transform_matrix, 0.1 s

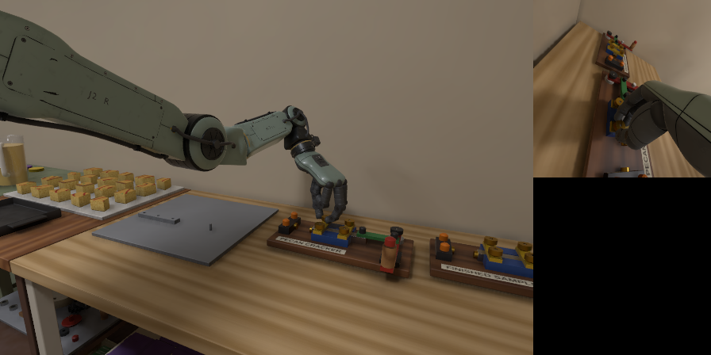R 754 -226 69, 0 -1 -100, -39 -92 1, 13, tips 13 40 148, 31 71 149, 7 72 150, -13 51 67. Base. Camera -17 -432 362, 87 43 -24, 44 -90 0
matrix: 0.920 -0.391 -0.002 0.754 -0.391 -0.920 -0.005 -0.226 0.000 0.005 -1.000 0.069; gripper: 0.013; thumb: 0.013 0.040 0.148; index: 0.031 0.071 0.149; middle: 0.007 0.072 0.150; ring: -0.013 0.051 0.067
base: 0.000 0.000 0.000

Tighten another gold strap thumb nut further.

matrix: 0.899 -0.439 0.001 0.753 -0.439 -0.899 0.003 -0.226 0.000 -0.003 -1.000 0.069; gripper: 0.000; thumb: 0.029 0.070 0.136; index: 0.028 0.058 0.145; middle: 0.007 0.058 0.143; ring: -0.013 0.050 0.068
